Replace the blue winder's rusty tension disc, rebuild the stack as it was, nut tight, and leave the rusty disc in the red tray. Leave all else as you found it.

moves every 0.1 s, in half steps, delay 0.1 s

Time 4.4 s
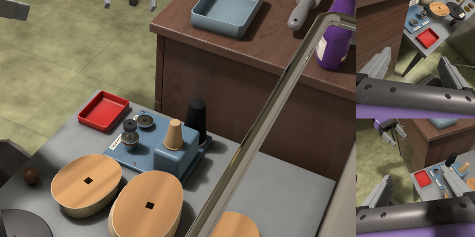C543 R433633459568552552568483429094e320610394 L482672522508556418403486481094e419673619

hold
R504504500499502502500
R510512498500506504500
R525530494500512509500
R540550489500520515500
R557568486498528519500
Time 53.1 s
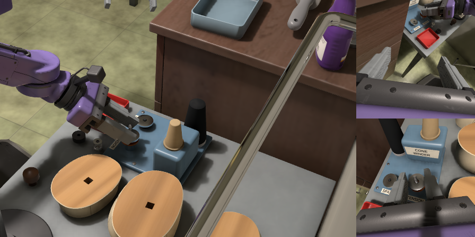C543 R487694446581558493492500400034e387611413 L482672522508556418403486481094e419673619

R500438500e480456511
R514450508500506500500e498464525
R538476519500516500500e531484549
R563506535500526500500e565512575
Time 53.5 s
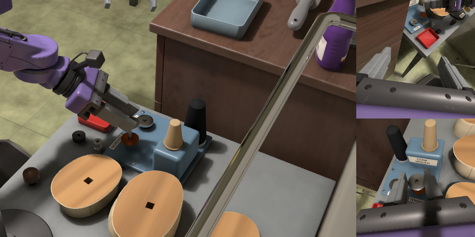C543 R489685447581558491489500401034e386605417 L481672522508556418403486481094e419673619

R581530545500534500500e587536595
R576548545500534500500
R560562538501528498500
R537570525501518498500
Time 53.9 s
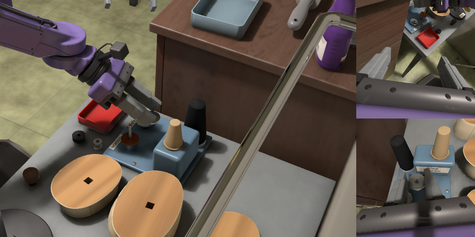C543 R501692454577559477471500404034e399612431 L482672523508556418403486481094e419673619

R518570513e534568517
R507560503500504500500e519558497
R500546500
R498528499
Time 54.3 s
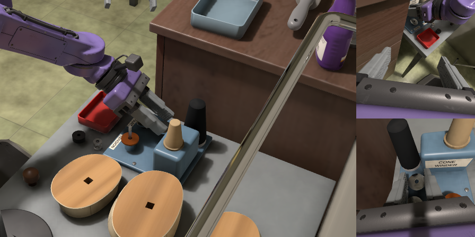C543 R504702456577559474467500405034e403621433 L482672522508556418403486481094e419673619

hold
hold
hold
hold
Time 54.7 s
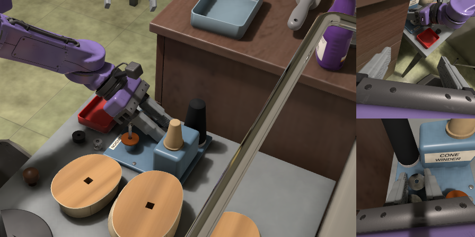C543 R504704456577559473467500406034e404623433 L482672522508556418403486481094e419673619

R500500500500500500511
hold
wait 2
R497496501
R495488502
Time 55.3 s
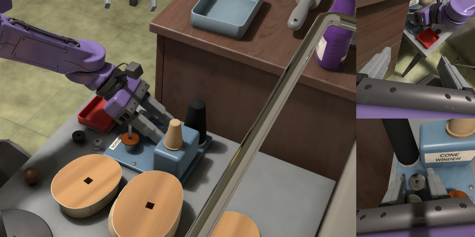C543 R504704456577559473467500406045e404623433 L482672522508556418403486481094e419673619

R488472503
R480452506
R474436508
R469428510
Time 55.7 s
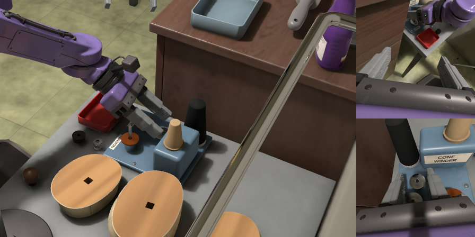C543 R501697457577559474467500405045e402617432 L482672522508556418403486481094e419673619

R461432500500494500500
R446444485499486502500
R428462466501476503500
R415482449502466505500
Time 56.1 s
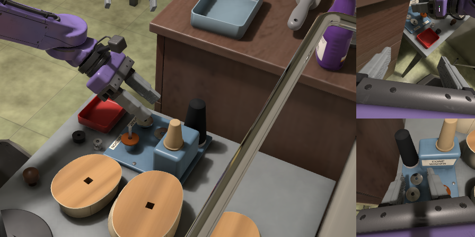C543 R493687455578559478473500404045e394608426 L482672523508556418403486481094e419673619

R425508447502466505500
R453534453502470505500
R485552469501480503500e483530460
R511558481e509540484
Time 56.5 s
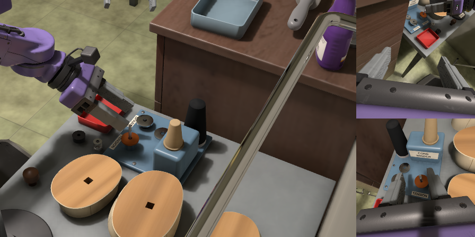C543 R484691447579561492490500401045e385608412 L481672522508556418403486481094e419673619

R521550492e521536498
R521538496e521532503
R514524498
R507512499
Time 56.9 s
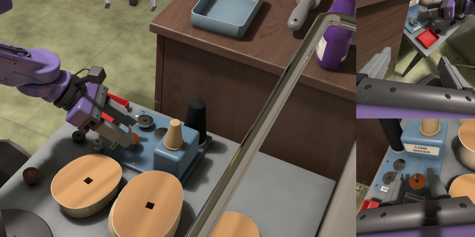C543 R487698446579561493492500400045e388614412 L482672522508556418403486481094e419673619

hold
hold
hold
R500500500500498500460
R500500500500498500460
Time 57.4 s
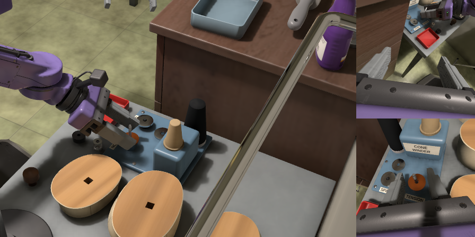C543 R487698446579561493492500400039e388614412 L482672522508556418403486481094e419673619

R500500500500500500490
R500500500500500500490
R500494500500500500490
R500486500
R501470498
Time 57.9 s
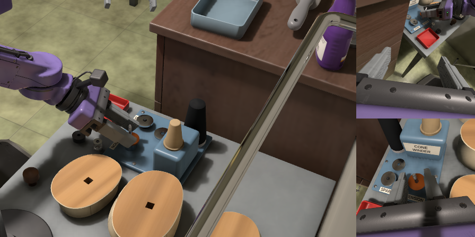C543 R487698446579561494492500400034e388614412 L482672522508556418403486481094e419673619

R500454500
R500444500
R500438500
R495446511500502500500
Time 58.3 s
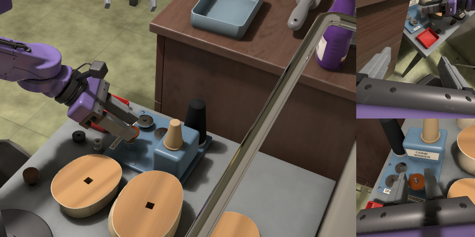C543 R487690446579561494492500400034e385608413 L482672522508556418403486481094e419673619

R481462533500506500500
R466486562499510502500
R454506583500514500500e524480545
R447524595500516500500
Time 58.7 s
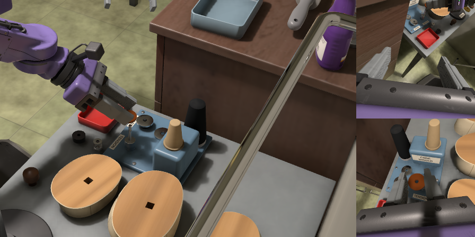C543 R484685452579561491489500401034e385603417 L482672522508556418403486481094e419673619

R445532598500516500500
R449544589500514500500
R460556570500510500500
R475560546
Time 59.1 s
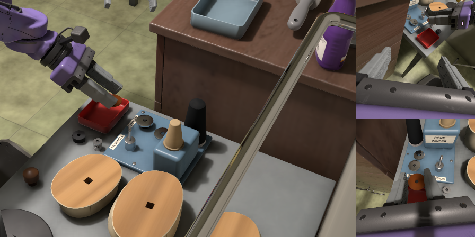C543 R475690467578561484480500402034e392604427 L482672523508556418403486481094e419673619

R488552523500504500500
R494536508
hold
hold
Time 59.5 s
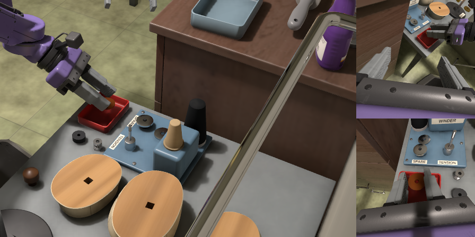C543 R473699472577561483478500402034e397608430 L482672522508556418403486481094e419673619

R500502500
hold
hold
R500506500
R498514499e506504507
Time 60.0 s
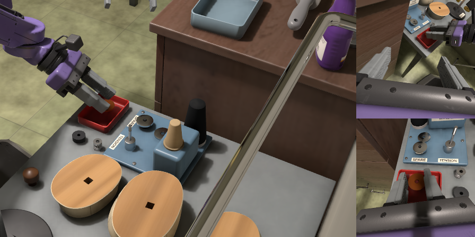C543 R473699472577561483478500402034e397608430 L482672522508556418403486481094e419673619

R497524501
R495532502500502500500
R497530503
R497526501
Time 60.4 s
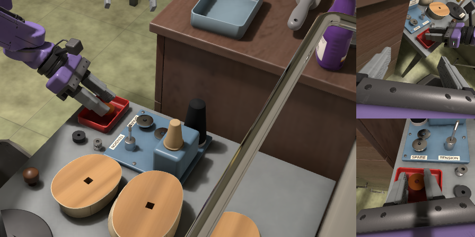C543 R473703472577561482477500403034e399610432 L482672522508556418403486481094e419673619

hold
hold
R498502499
hold
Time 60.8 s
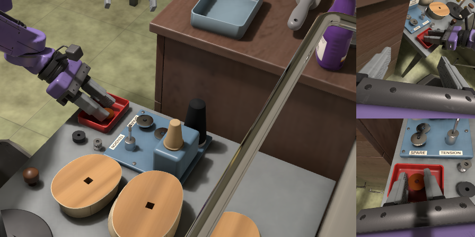C543 R472706472577561482477500403034e399612432 L482672522508556418403486481094e419673619

hold
hold
R500500500500500500511
hold
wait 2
